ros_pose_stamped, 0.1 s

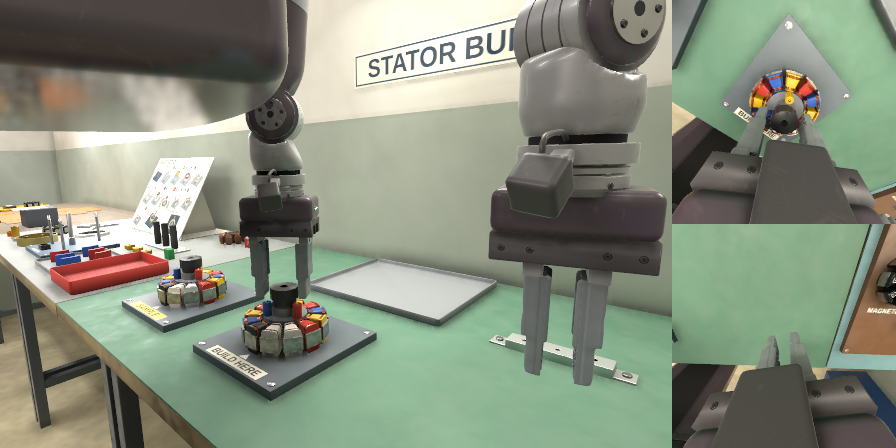R 295 -263 112, 0 1 -100, 48 -88 0, 19. L 229 71 87, 0 0 -100, 75 -66 -1, 48. Base. Camera 18 -406 259, 52 84 -17, 84 -53 -2
right_pose: {position: {x: 0.2948, y: -0.2633, z: 0.1121}, orientation: {x: -0.969, y: -0.245, z: -0.002, w: 0.003}}
right_gripper: {position: 0.0194}
left_pose: {position: {x: 0.2293, y: 0.0709, z: 0.0866}, orientation: {x: -0.912, y: -0.411, z: 0.001, w: 0.003}}
left_gripper: {position: 0.0479}
base: {forward: 0.0000, left: 0.0000, turn_left: 0.000}

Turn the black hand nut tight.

right_pose: {position: {x: 0.2953, y: -0.2633, z: 0.1120}, orientation: {x: -0.969, y: -0.245, z: -0.002, w: 0.002}}
left_pose: {position: {x: 0.2292, y: 0.0712, z: 0.0860}, orientation: {x: -0.774, y: -0.633, z: 0.002, w: 0.003}}
base: {forward: 0.0000, left: -0.0002, turn_left: 0.000}
